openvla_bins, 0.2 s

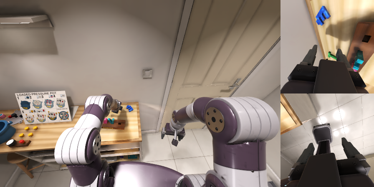R 191 273 631, 0 73 68, 99 8 -9, 94. L -202 133 914, -10 24 96, -29 92 -26, 66. Base. Camera 1687, 0 -73 -68

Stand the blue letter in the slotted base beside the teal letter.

128 128 128 128 128 128 255 149 123 146 121 126 176 179 128 128 128
